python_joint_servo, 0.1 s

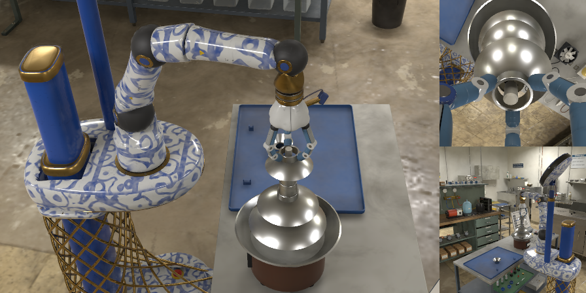R joints 59 27 46 71 -19 90 68, 481 -241 1189, 0 0 -100, 9 -100 0, 40, tips 0 -28 146, 24 14 146, -23 13 146. Torso joints 559. Base. Camera 480 -1330 2123, -11 76 -64, 99 9 -6
arm.servo_j([1.028, 0.474, 0.796, 1.231, -0.330, 1.563, 1.193])
arm.gripper.move(0.040)
arm.move_thumb(0.000, -0.028, 0.146)
arm.move_index(0.024, 0.014, 0.146)
arm.move_middle(-0.023, 0.013, 0.146)
torso.move(0.559)
base.move(0.000, 0.000, 0.000)

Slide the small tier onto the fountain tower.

arm.servo_j([1.049, 0.467, 0.809, 1.258, -0.321, 1.541, 1.187])
arm.gripper.move(0.025)
arm.move_thumb(0.000, -0.016, 0.142)
arm.move_index(0.010, 0.005, 0.139)
arm.move_middle(-0.010, 0.005, 0.140)
